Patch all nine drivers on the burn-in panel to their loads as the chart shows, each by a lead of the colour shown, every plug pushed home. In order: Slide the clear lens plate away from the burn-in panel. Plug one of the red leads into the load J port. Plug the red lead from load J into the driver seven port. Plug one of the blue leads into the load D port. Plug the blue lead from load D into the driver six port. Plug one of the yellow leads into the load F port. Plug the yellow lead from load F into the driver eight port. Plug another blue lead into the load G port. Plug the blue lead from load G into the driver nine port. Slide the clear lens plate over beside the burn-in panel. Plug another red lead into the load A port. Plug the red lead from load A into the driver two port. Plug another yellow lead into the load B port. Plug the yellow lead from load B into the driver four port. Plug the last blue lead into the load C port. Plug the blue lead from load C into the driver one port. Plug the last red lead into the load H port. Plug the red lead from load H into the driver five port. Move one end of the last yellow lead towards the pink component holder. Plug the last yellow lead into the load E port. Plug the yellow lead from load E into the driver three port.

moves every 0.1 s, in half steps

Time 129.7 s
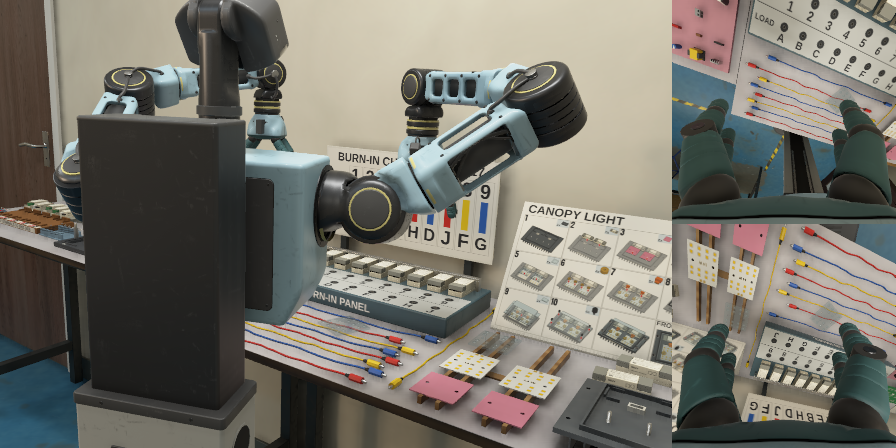C512 R539551535500600500404500527112t519434631i519566631m481566631r481434631e571501466 L461546598500600500596500473111t519566631i519434631m481434631r481566631e398505557

R498498499t500501500i500499500m500499500r500501500 L497500498t500499500i500501500m500501500r500499500
R498496499t500512500i500488500m500488500r500512500 L498496499t500488500i500512500m500512500r500488500
R497490498 L498490499
R497488498t500511499i500489499m500489499r500511499 L498488499t500489500i500511500m500511500r500489500
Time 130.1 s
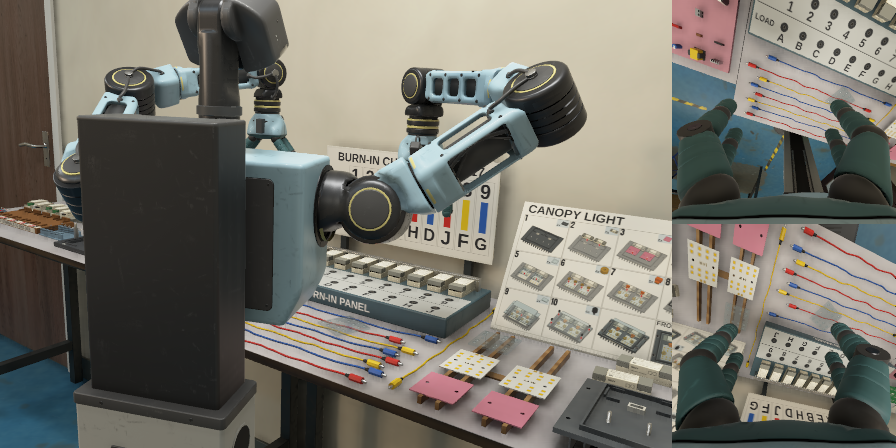C512 R539550536500600500404500527094t519445631i519556632m481556632r481444632e571500466 L461546598500600500596500473095t519555631i519444631m481444631r481556631e398505557

Rt500511499i500490499m500490499r500510499 Lt500489500i500511500m500511500r500489500
Rt500512500i500489500m500489500r500511500 Lt500489500i500511500m500511500r500489500
Rt500513500i500488500m500488500r500512500 Lt500489500i500511500m500511500r500489500
Rt500513500i500488500m500488500r500512500 L497498498t500489500i500511500m500511500r500489500
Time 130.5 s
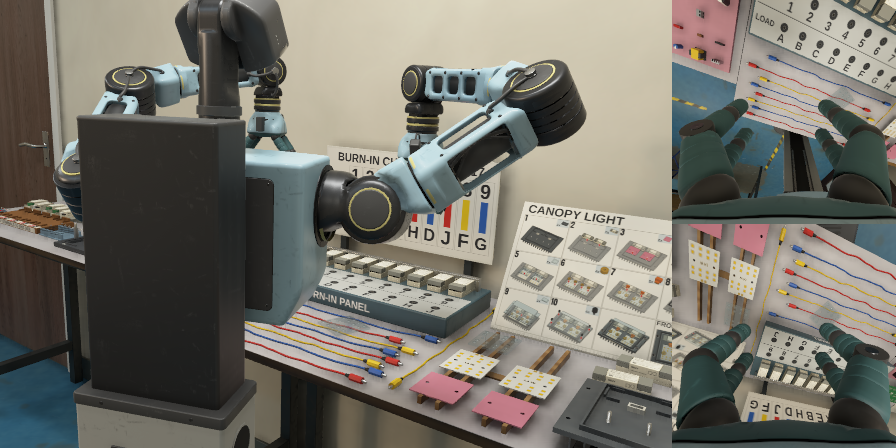C512 R539550536500600500404500527067t519460631i519543631m481543631r481457631e570500466 L461545598500600500596500473069t519542631i519456631m481456631r481544631e399505557

Rt500512500i500488500m500488500r500512500 Lt500489500i500511500m500511500r500489500
Rt500512500i500488500m500488500r500512500 Lt500489500i500511500m500511500r500489500
Rt500512500i500488500m500488500r500512500 Lt500488500i500511500m500511500r500488500
R498498496t500512500i500488500m500488500r500512500 L496498495t500488500i500512500m500512500r500488500
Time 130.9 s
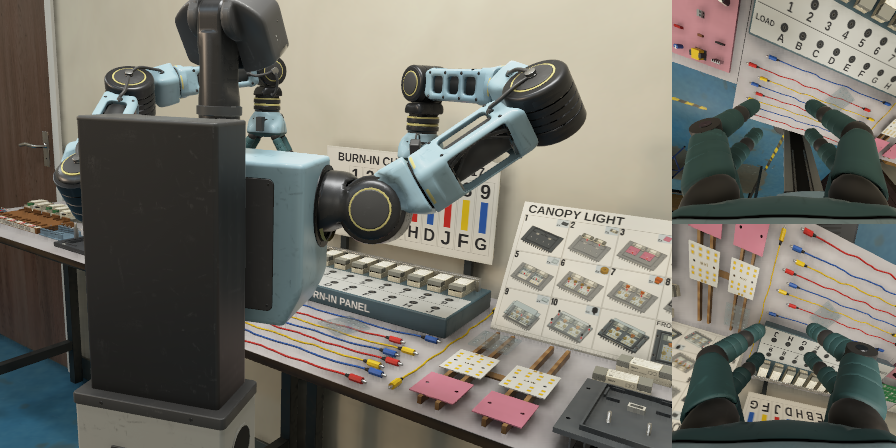C512 R539550536500600500404500527042t519473631i519531631m481531631r481469631e570500466 L461545598500600500596500473046t519530632i519467632m481467632r481533632e399505557

Rt500511500i500488500m500488500r500512500 Lt500487499i500512499m500512499r500487499
Rt500505500i500488500m500488500r500512500 Lt500494499i500513499m500513499r500487499
R497498498t500503500i500494500m500494500r500506500 L497498498t500494500i500506500m500506500r500494500
R497498498i500499500m500499500r500501500 Lt500497500i500505500m500505500r500495500
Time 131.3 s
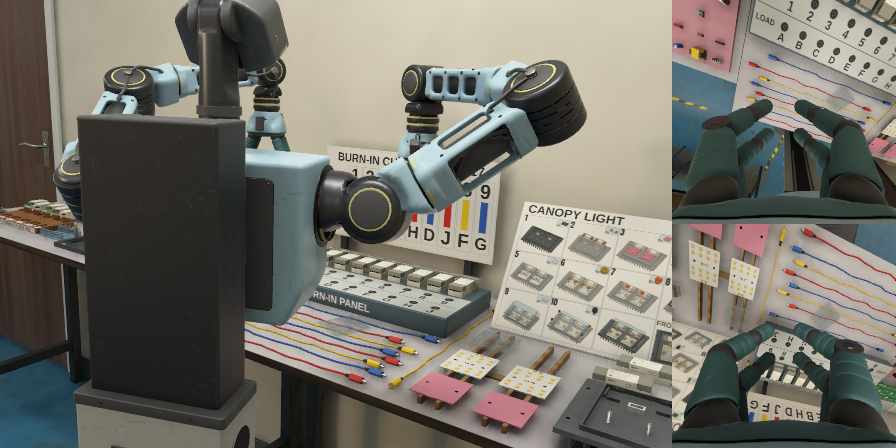C512 R539549535500600500404500527019t519483631i519518631m481518631r481482631e570500465 L461545598500600500596500473020t519517631i519481631m481481631r481519631e398505556

Rt500506499i500494498m500494498r500506498 Li500504499m500504499r500496499
Rt500501500i500498500m500498500r500502500 Lt500492497i500514495m500514495r500486495
Rt500503499i500493498m500493498r500507498 L497498498t500497499i500504499m500504499r500496499
R497488498t500498501i500501501m500501501r500499501e499488502 L497488498t500501501i500498501m500498501r500502501e502490501
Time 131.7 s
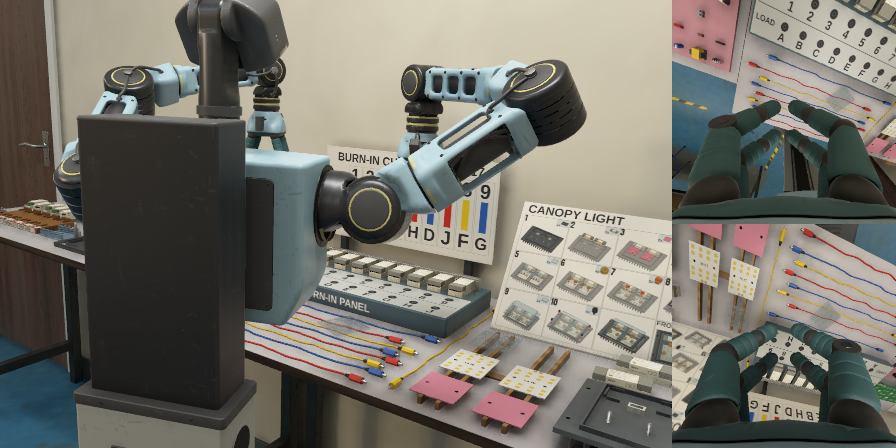C512 R539549535500600500404500527012t519486630i519514630m481514630r481486630e570500465 L461545598500600500596500473007t519512630i519488629m481488629r481511629e398505556

R497470498e499470502 L497470498i500495502m500495502e502472501
R498450499e499452502 L498450499t500503501e503454500
R498438499t500499500i500501500m500501500r500499500e499442502 L498438496e504444501
R500434497e498440503 L498436496e504442501
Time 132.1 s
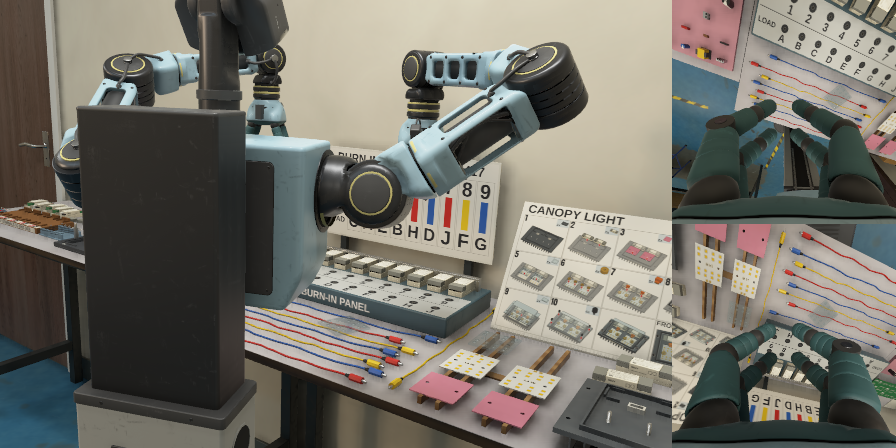C512 R539542535500600500404500527016t519484631i519516631m481516631r481484631e570494465 L461537598500600500596500473015t519516631i519484631m481484631r481516631e398499556

R497442498e500442503 L498442499e502444501
R498458499e500454503 L498460499e500456503
R498478499
hold
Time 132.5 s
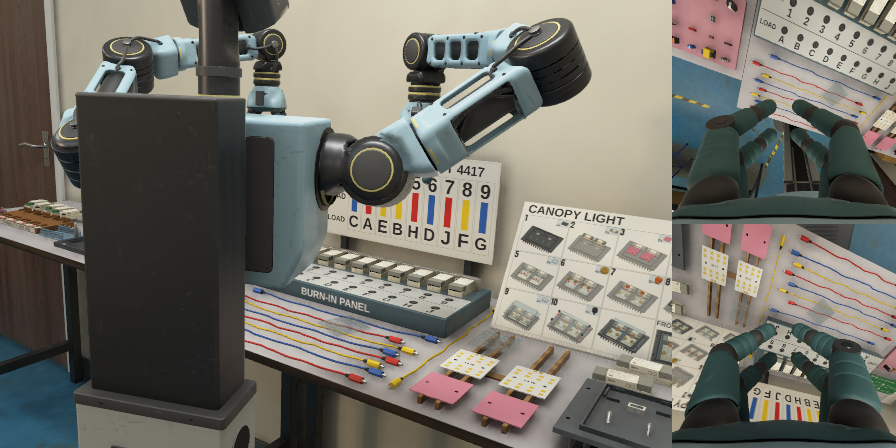C512 R539536535500600500404500527016t519484631i519516631m481516631r481484631e570487465 L461531598500600500596500473015t519516631i519484631m481484631r481516631e398491556

hold
hold
B500500499
B502499491
B505496475
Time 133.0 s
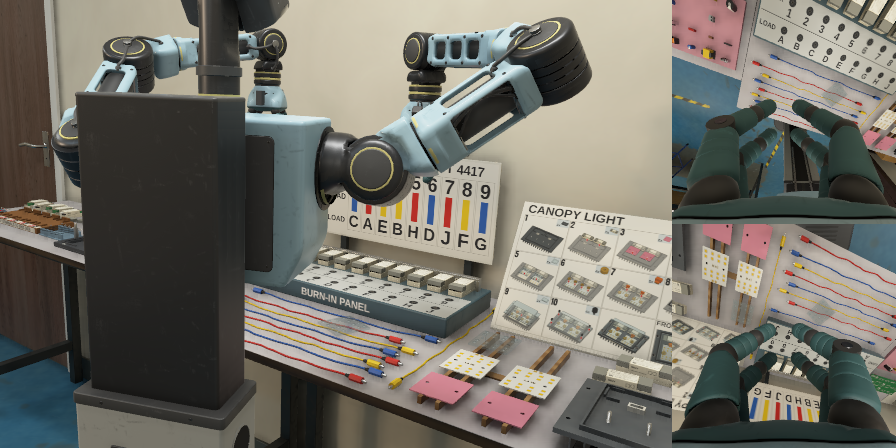C512 R540535535500600500404500527016t519484631i519516631m481516631r481484631e571486465 L462531598500600500596500473015t519516631i519484631m481484631r481516631e399491557

B508493458
B510490444
B512489435
B512488432
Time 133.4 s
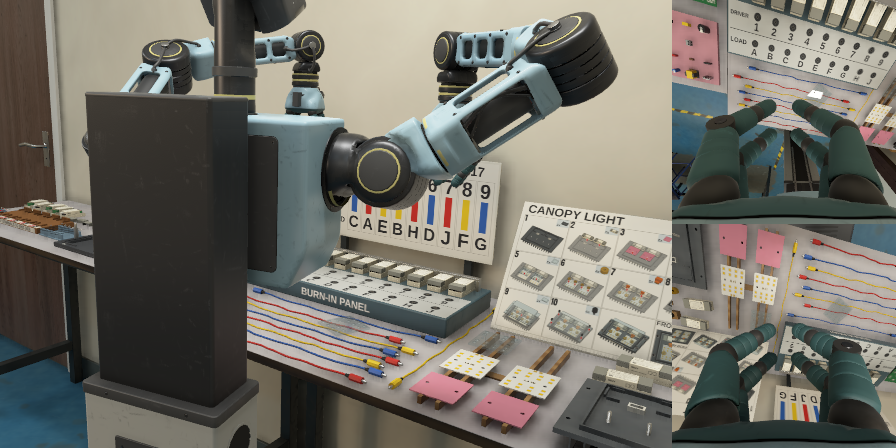C512 R552536526500600500408500539016t519484631i519516631m481516631r481484631e574486450 L482531599500600500592500461015t519516631i519484631m481484631r481516631e418491567

B512489434
B510490442
B508493454
B505495470
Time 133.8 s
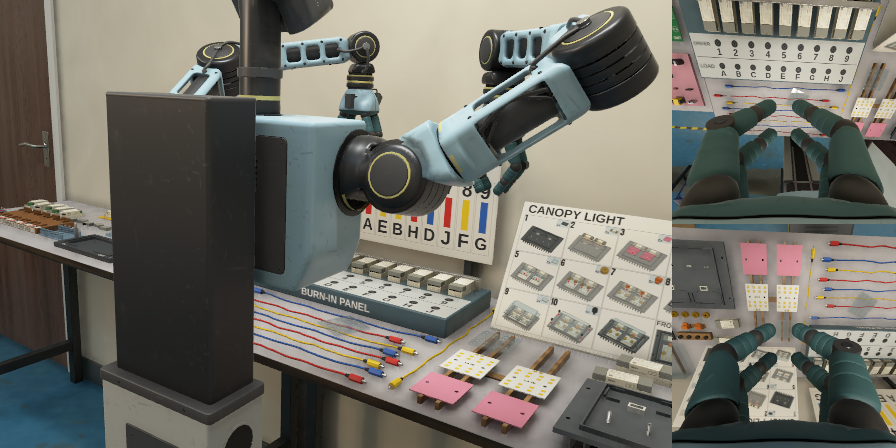C512 R568536508499600500417499556016t519484631i519516631m481516631r481484631e575486432 L514531593499600500583500444015t519516631i519484631m481484631r481516631e441491574

hold
hold
hold
hold
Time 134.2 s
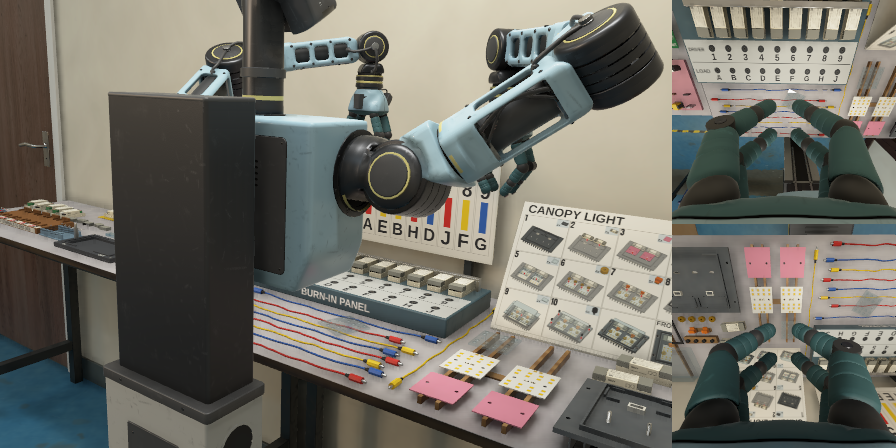C512 R569535506500600500419500558016t519484631i519516631m481516631r481484631e575486430 L517531592500600500581500442015t519516631i519484631m481484631r481516631e444491575

hold
hold
R502498497
R509498491501506498500
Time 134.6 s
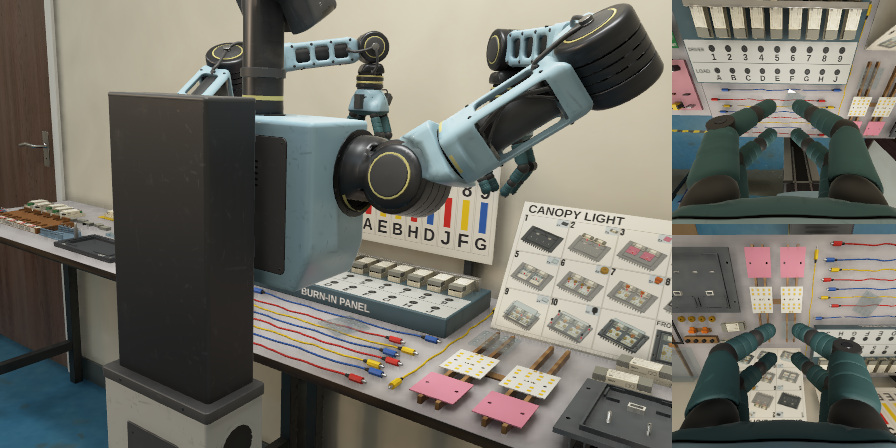C512 R570536506500600500419500558016t519484631i519516631m481516631r481484631e575486430 L517531592500600500581500442015t519516631i519484631m481484631r481516631e444491575

R524496480503516500500e498510479
R547496465504528501500e498518462
R568498451506538502500e497530446
R581506436506546505500e499546437
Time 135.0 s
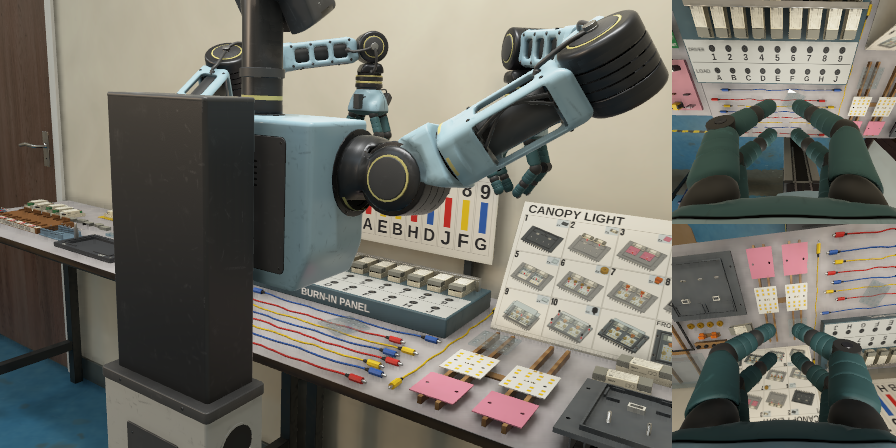C512 R576535502499600502426498567016t519484631i519516631m481516631r481484631e575489425 L517531592500600500581500442015t519516631i519484631m481484631r481516631e444491575

R587518425507552507500e501564431
R582534421506556512500e505580435
R573552427504554518500e510592445
R557568442502548521500e517604463
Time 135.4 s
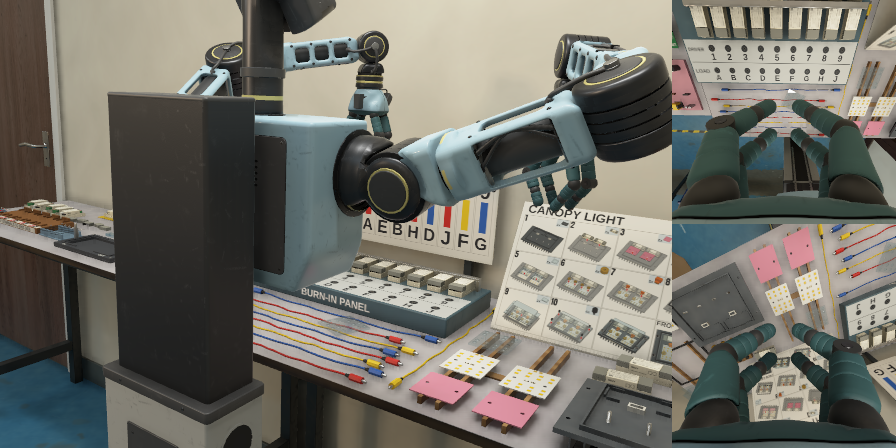C512 R589539491494599508449490585016t519484631i519516631m481516631r481484631e575502414 L517531592500600500581500442015t519516631i519484631m481484631r481516631e444491575

R540582462498540523500e523606485
R521588485494530523500e530602507
R504588508488520521500e537596527
R490580527484510515500e541592549
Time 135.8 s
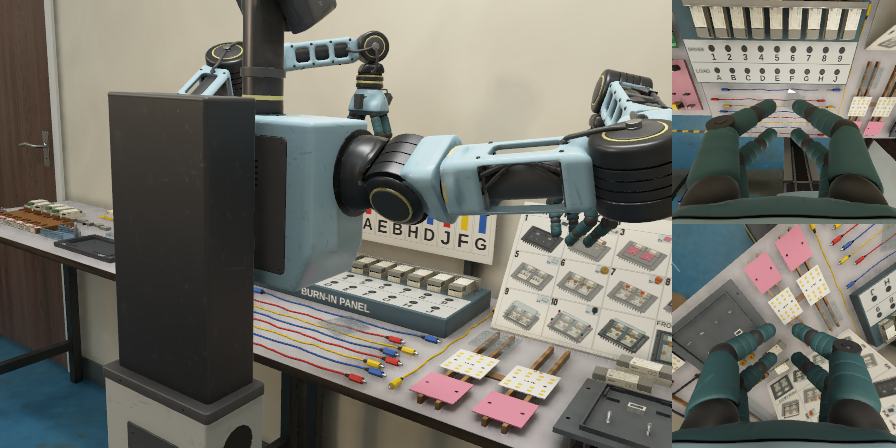C512 R595553487482598509468485594016t519484631i519516631m481516631r481484631e579518412 L517531592500600500581500442015t519516631i519484631m481484631r481516631e444491575

R482568541483504510500e540576564 Le504498498
R479554546482498504500e539556568
R480538545482496497500e533536566
R483526537484494495500e527518559
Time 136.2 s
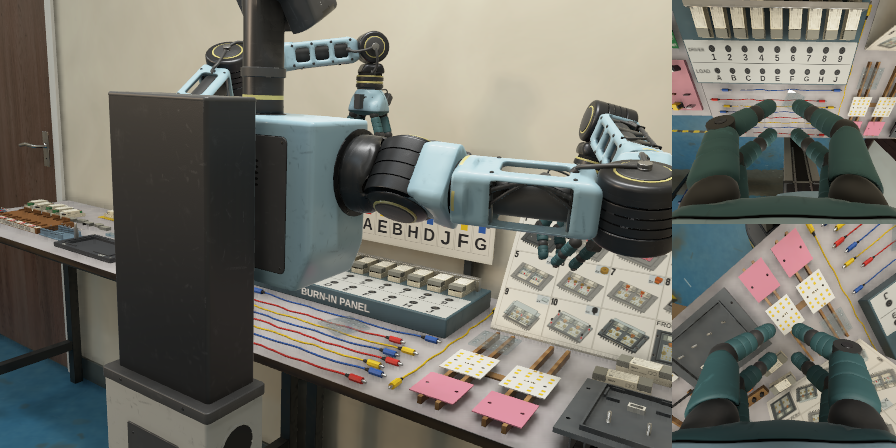C512 R592563493477597500469493595016t519484631i519516631m481516631r481484631e585528422 L517531592500600500581500442015t519516631i519484631m481484631r481516631e444490575

R486516529487496493500
R490508517492496494500
R493504510
hold
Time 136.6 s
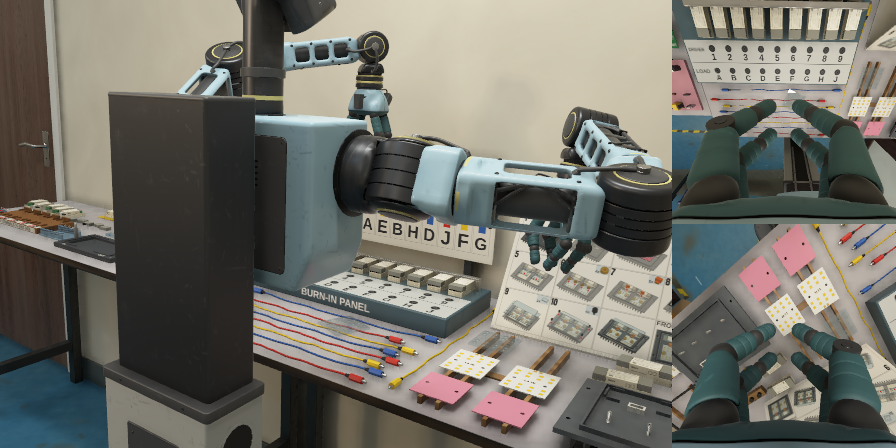C512 R591565497480598493467500594016t519484631i519516631m481516631r481484631e587529427 L517531592500600500581500442015t519516631i519484631m481484631r481516631e444491575

hold
R497498500500500500500
hold
hold
L498500499
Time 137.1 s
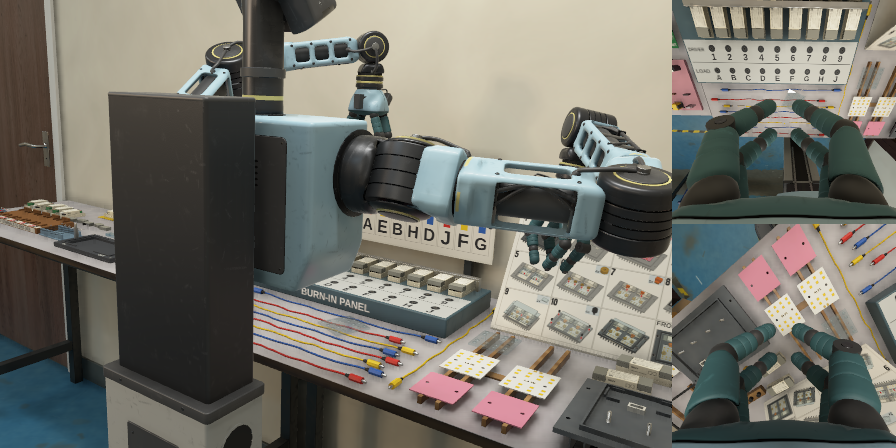C512 R591565497480598493467500594016t519484631i519516631m481516631r481484631e587529428 L517531592500600500581500442015t519516631i519484631m481484631r481516631e444491575

L503504492496498495500
L517510480487498488500
L534518463476494478500
L552522446465490467500e494524515
